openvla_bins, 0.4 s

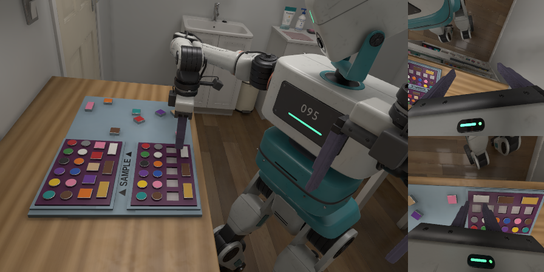R -75 12 832, -15 80 58, 1 59 -81, 40. L 222 119 408, -15 80 58, 55 55 -62, 128. Base. Camera 562, 15 -80 -58

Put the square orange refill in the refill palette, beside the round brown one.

83 97 153 118 174 160 76 128 128 128 128 128 128 255 128 128 128
